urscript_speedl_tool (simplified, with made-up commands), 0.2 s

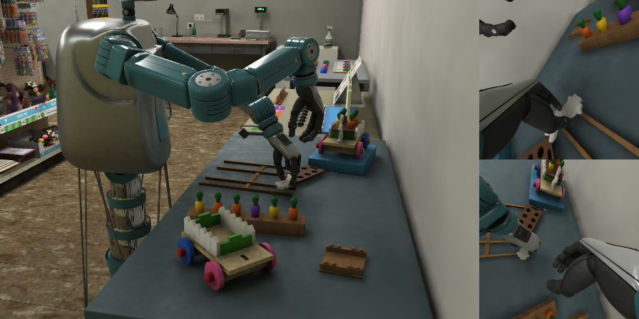R 157 341 1221, -38 91 -18, 81 42 40, 25, tips 14 26 124, 23 67 125, 6 66 125. L 141 509 1324, 3 100 4, -76 0 64, 4, tips 15 -34 124, 15 -63 125, 7 -44 64. Base. Camera 1403, 0 32 95, 100 0 0

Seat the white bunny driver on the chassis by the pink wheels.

right: speedl(in_tool([0.191, 0.072, -0.052, 0.00, -0.09, -0.20]), a=5)
right: rq_move(188)
right: set_thumb([0.000, 0.000, 0.000])
right: set_index([0.000, 0.000, 0.000])
right: set_middle([0.000, 0.000, 0.000])
left: speedl(in_tool([-0.077, 0.086, -0.105, -0.05, -0.80, 0.25]), a=5)
left: rq_move(255)
left: set_thumb([0.000, 0.000, 0.000])
left: set_index([0.000, 0.000, 0.000])
left: set_middle([0.000, -0.005, -0.007])
set_base([0.000, 0.000, 0.00])
